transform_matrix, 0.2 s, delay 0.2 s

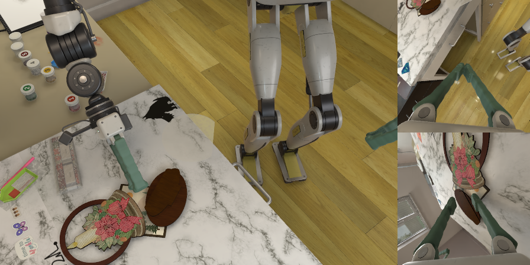R 512 -529 48, 68 34 -64, -58 -29 -77, 41. L 509 -2 123, -9 -60 -79, -76 56 -33, 0. Camera 965 -436 801, -61 7 -79, 11 99 0
right matrix: 0.446 -0.577 0.684 0.512 -0.895 -0.286 0.343 -0.529 -0.003 -0.765 -0.644 0.048; gripper: 0.041
left matrix: -0.644 -0.760 -0.094 0.509 -0.570 0.558 -0.603 -0.002 0.510 -0.335 -0.792 0.123; gripper: 0.000

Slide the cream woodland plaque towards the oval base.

right matrix: 0.445 -0.578 0.684 0.512 -0.895 -0.287 0.341 -0.529 -0.001 -0.764 -0.645 0.042
left matrix: -0.644 -0.760 -0.094 0.509 -0.570 0.558 -0.603 -0.003 0.510 -0.335 -0.792 0.123
